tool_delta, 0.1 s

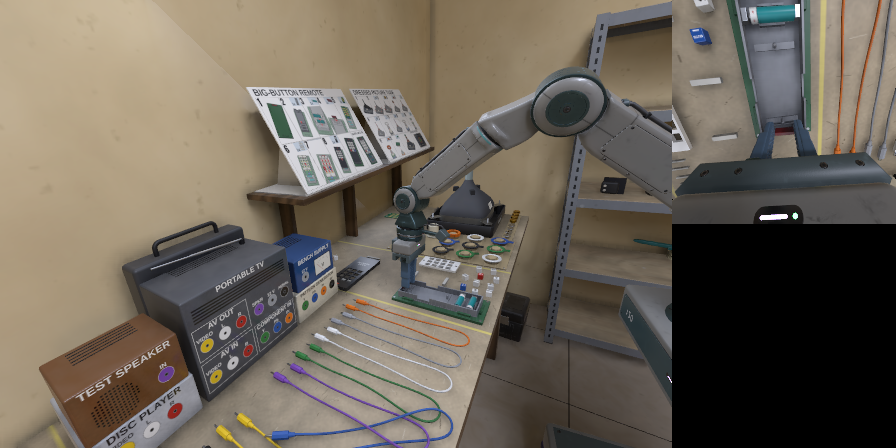R 156 437 728, -7 100 -7, -58 -10 -81, 27. Base. Camera 479, -3 33 94, 100 9 0

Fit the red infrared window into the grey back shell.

R499498503500500500498 B500500500
